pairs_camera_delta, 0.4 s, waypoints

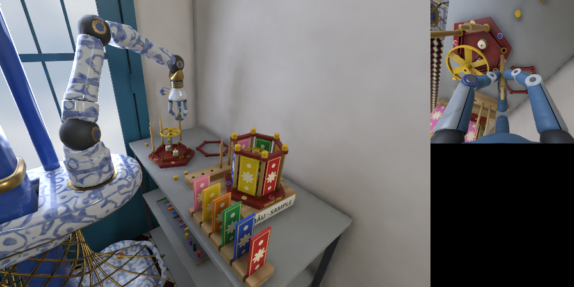R -180 -130 1033, -2 89 45, 82 -24 51, 6, tips 0 -10 146, 10 5 145, -10 6 146. Base. Camera 542, 2 -89 -46

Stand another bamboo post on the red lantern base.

position x=-10 y=-2 z=+12 rotation rx=+0.3 ry=-0.1 rz=+0.1 grip=-6 thumb thumb_x=+0 thumb_y=+14 thumb_z=-7 index index_x=-19 index_y=-10 index_z=-12 middle middle_x=+19 middle_y=-11 middle_z=-12 | base forward=+0 left=+0 turn_left=+0.0
